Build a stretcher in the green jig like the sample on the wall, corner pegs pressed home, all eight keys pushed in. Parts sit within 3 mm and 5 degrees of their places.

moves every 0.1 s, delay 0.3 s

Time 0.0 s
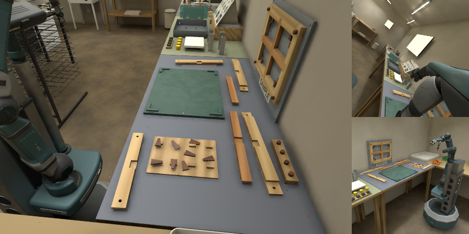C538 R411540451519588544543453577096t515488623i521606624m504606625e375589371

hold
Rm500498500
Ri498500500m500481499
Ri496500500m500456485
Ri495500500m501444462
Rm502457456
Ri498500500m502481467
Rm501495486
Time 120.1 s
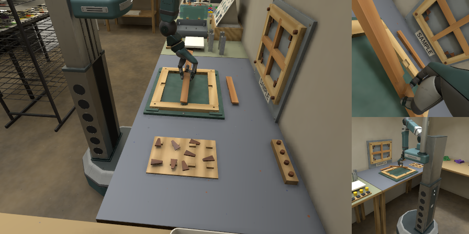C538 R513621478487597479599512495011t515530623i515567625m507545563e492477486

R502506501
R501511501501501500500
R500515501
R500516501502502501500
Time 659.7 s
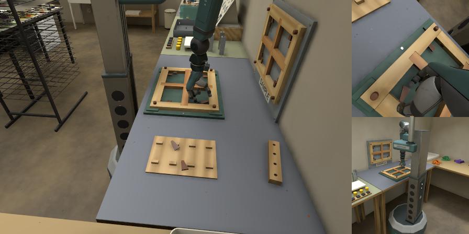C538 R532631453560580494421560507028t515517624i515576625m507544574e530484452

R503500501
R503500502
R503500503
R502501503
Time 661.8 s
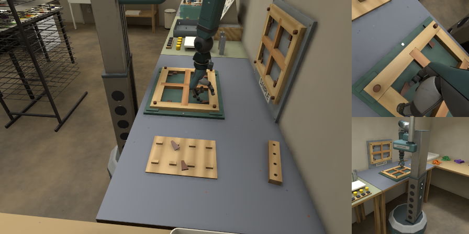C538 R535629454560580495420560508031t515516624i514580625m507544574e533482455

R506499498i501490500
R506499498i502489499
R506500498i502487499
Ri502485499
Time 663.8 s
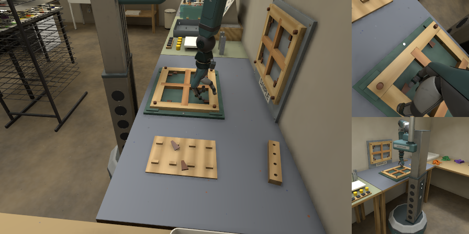C538 R537628454559580495420559508028t515516624i515575625m507544574e533481455

Ri502491499
R505500497
R504500497
R497500499499501499500
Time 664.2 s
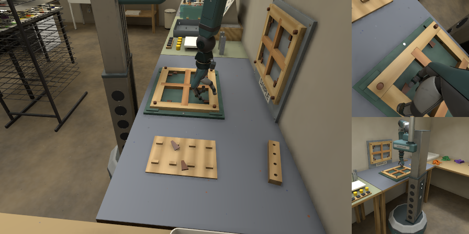C538 R537629454559580495420559508028t515516624i515576626m507544574e533481455

R490497501499502499500i501491498
R488488502i501494499
R489481502500502500500i499505500
R494486501i499509501
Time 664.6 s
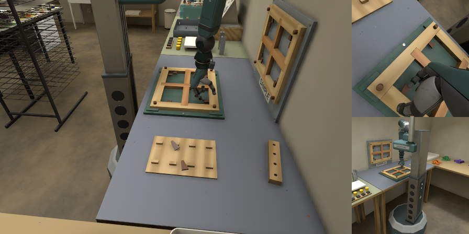C538 R535628454560580494420560509025t515516624i516568625m507544574e532481455

R498495501
Ri499505501
hold
R499500497
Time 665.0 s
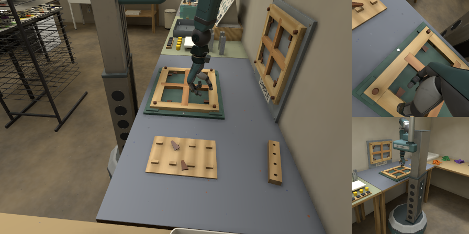C538 R532623454560580493421560510028t515517624i516575625m507544574e530475454

R497501483500505500500
R494501467500510500500
R491502452500514500500
R489502443500516500500
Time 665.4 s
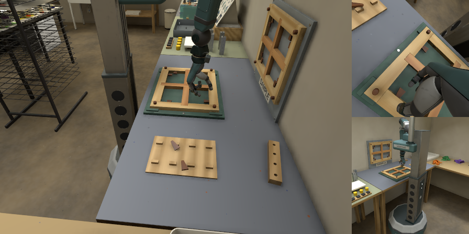C538 R532623452559580491421560512029t515517624i515577626m507544574e529475452

R488502439500516500500
R489502438499515500500
R489502438499514500500
R488502438500513500500
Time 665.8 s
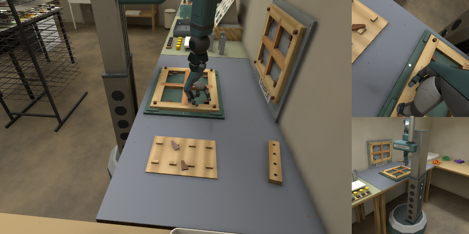C538 R526624429556580479425560529029t515517624i515577626m507544574e516476441

R488502438500511500500
R489502438499510500500
R489503438499510500500
R489503438499509500500
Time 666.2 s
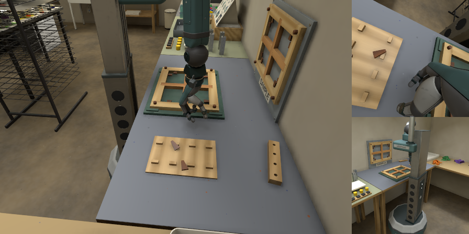C538 R521625402551580469432560542029t515517624i515577626m507544574e504481432

R489502438499508500500
R489501441500508500500
R491501453500506500500
R494501466499504500500
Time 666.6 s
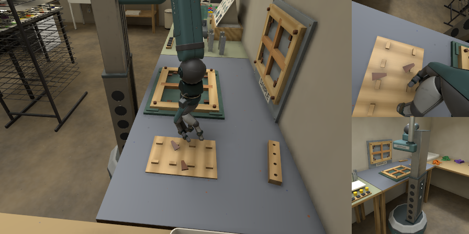C538 R515626375546580462438560551029t515517624i515577626m507544574e495492427

R497500482
hold
R501499499
hold
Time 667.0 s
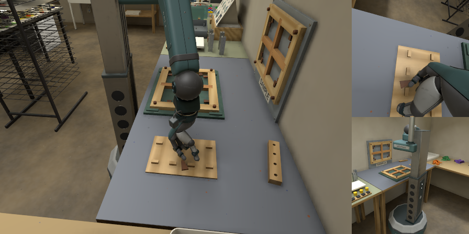C538 R511626360544580459442560555029t515517624i515577626m507544574e491502426

R500501500
R500508500
R501514500499501500500
R501514501
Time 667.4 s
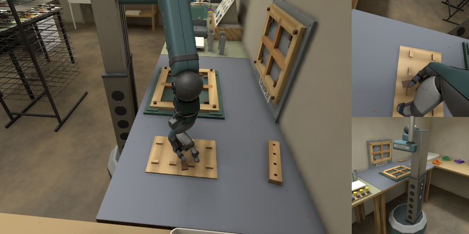C538 R511626360544580459442560555029t515517624i515577626m507544574e491502426

R500509501
R498504504
R497502506i500502500
R497501508i500503500
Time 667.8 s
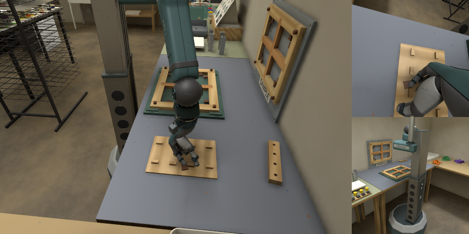C538 R511631360544580458442561555028t515517624i515575625m507544574e491507427

R497501508i500504500
R497501508i499505500
R497501508i499506500
R497501508
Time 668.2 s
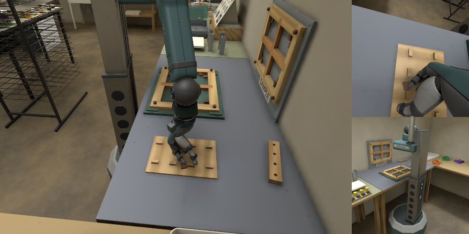C538 R510631363544579458442561555027t515517624i516574625m507544574e491505426

R497501508
R497501508i499507501
R497499508
R498491505i500507501
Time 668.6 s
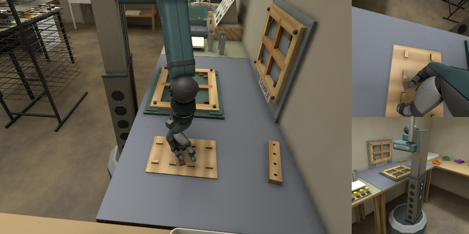C538 R509631366544579458442561555028t515517624i515574625m507544574e491502426

R499483502
R500479500i500501500
R500481500i500497500
R500488500i500496500
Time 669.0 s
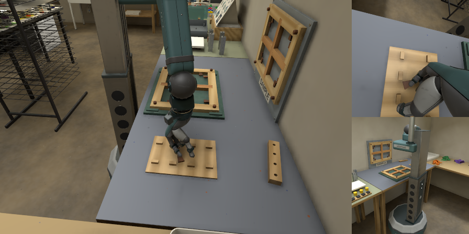C538 R508628368544579458442561555031t515517624i515581626m507544574e491496426

hold
hold
hold
Ri500501500
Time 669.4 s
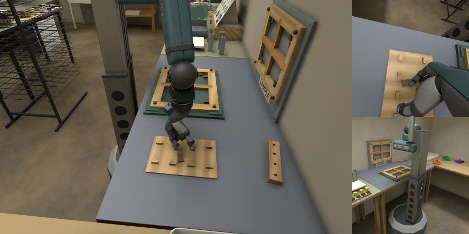C538 R508623368544579458442561555029t515516624i515578626m507544574e491491426

Rt500494501i500508501
Rt500483501i500518500
Rt500476499i500524498
Rt500477498i500520497
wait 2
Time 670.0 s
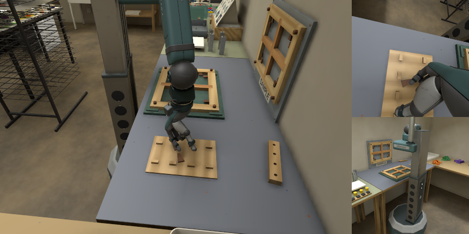C538 R508623368544580458442561555052t515502625i515594626m507544574e491491426

hold
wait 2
R501486507501499500500t500511502i500490502
R502475516502498501500t500517500i500483499
R505479534505496502500t500516499i500484498
